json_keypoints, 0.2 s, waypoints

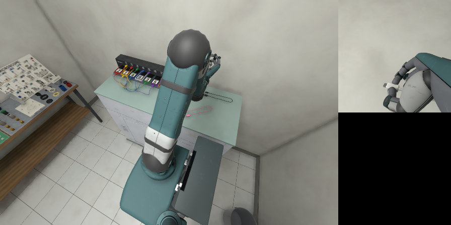R 35 -570 409, 51 -76 40, -83 -56 0, 2, tips 19 35 107, 19 58 108, 7 45 63. Base. Head -66 55. Camera -31 107 784, 23 -52 -82, -91 -41 0
{"arm": {"points": [-26.7, -479.3, 360.9, 43.8, -564.1, 409.4, 25.8, -576.3, 409.4], "thumb": [19.1, 34.8, 106.6], "index": [19.3, 57.7, 107.7], "middle": [6.5, 45.3, 62.7]}, "base": [0.0, 0.0, 0.000], "head": [-1.151, 0.960]}

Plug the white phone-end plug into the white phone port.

{"arm": {"points": [-26.4, -481.0, 378.4, 43.0, -564.3, 430.8, 26.5, -575.7, 430.8], "thumb": [19.1, 43.8, 101.6], "index": [20.3, 48.7, 102.7], "middle": [6.5, 45.2, 60.9]}}
